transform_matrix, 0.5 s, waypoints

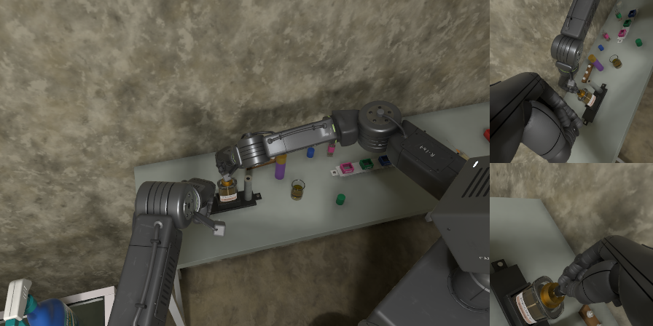R 641 -11 1034, 1 1 -100, 100 -4 1, 0, tips 13 40 103, 19 44 105, 5 39 104, -8 36 47, -18 35 42. L 453 186 1257, 1 0 -100, -54 84 -1, 0, tips 17 -37 67, 14 -40 105, 5 -37 63, -8 -34 56, -18 -33 50. Base. Camera 106 391 1902, 47 -42 -78, -66 -75 0
right matrix: 0.039 0.999 0.012 0.641 0.999 -0.039 0.009 -0.011 0.009 0.011 -1.000 1.034; gripper: 0.000; thumb: 0.013 0.040 0.103; index: 0.019 0.044 0.105; middle: 0.005 0.039 0.104; ring: -0.008 0.036 0.047; little: -0.018 0.035 0.042
left matrix: -0.841 -0.541 0.008 0.453 -0.541 0.841 -0.002 0.186 -0.006 -0.006 -1.000 1.257; gripper: 0.000; thumb: 0.017 -0.037 0.067; index: 0.014 -0.040 0.105; middle: 0.005 -0.037 0.063; ring: -0.008 -0.034 0.056; little: -0.018 -0.033 0.050
base: 0.000 0.000 0.000

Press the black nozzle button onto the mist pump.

right matrix: 0.039 0.999 -0.013 0.650 0.999 -0.039 -0.006 -0.012 -0.006 -0.013 -1.000 1.040; thumb: 0.015 0.053 0.098; index: 0.018 0.037 0.102; middle: 0.004 0.034 0.101; ring: -0.008 0.035 0.047; little: -0.018 0.034 0.043
left matrix: -0.841 -0.541 0.003 0.461 -0.541 0.841 -0.002 0.187 -0.002 -0.004 -1.000 1.254; index: 0.014 -0.041 0.106; middle: 0.005 -0.037 0.064
